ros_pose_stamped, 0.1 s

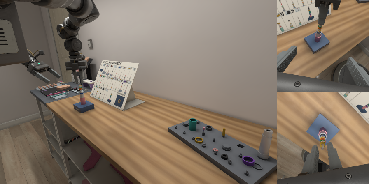R 589 -7 181, 0 0 -100, 30 -95 0, 20. L 542 130 210, 13 -72 -68, -98 -18 0, 110. Camera -221 -543 390, 93 21 -31, 20 -98 -5
right_pose: {position: {x: 0.5892, y: -0.0071, z: 0.1814}, orientation: {x: -0.988, y: -0.154, z: -0.001, w: 0.000}}
right_gripper: {position: 0.0200}
left_pose: {position: {x: 0.5421, y: 0.1298, z: 0.2103}, orientation: {x: 0.703, y: -0.587, z: 0.310, w: 0.257}}
left_gripper: {position: 0.1100}

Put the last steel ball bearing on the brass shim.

right_pose: {position: {x: 0.5827, y: -0.0218, z: 0.2102}, orientation: {x: -0.989, y: -0.150, z: -0.001, w: 0.000}}
left_pose: {position: {x: 0.5419, y: 0.1297, z: 0.2103}, orientation: {x: 0.703, y: -0.587, z: 0.310, w: 0.257}}
